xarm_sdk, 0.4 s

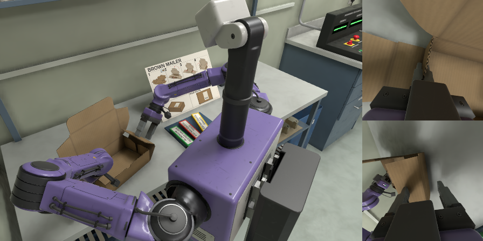R 530 -173 80, 3 69 -72, -3 -72 -69, 75. L 566 117 21, 50 -2 -87, 0 -100 2, 7. Base. Camera -123 469 856, 45 -65 -61, -83 -56 -1
right.set_servo_cartesian([529.5, -172.8, 79.9, -136.2, -0.1, -2.6])
right.set_gripper_position(674)
left.set_servo_cartesian([566.1, 116.6, 20.9, 178.8, -29.9, 0.7])
left.set_gripper_position(61)
base.move(0.0, 0.0, 0.0)

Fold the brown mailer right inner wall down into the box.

right.set_servo_cartesian([532.5, -135.5, 75.3, -136.3, 0.0, -2.7])
right.set_gripper_position(651)
left.set_servo_cartesian([566.6, 117.3, 14.2, 179.6, -30.3, 0.8])
left.set_gripper_position(0)
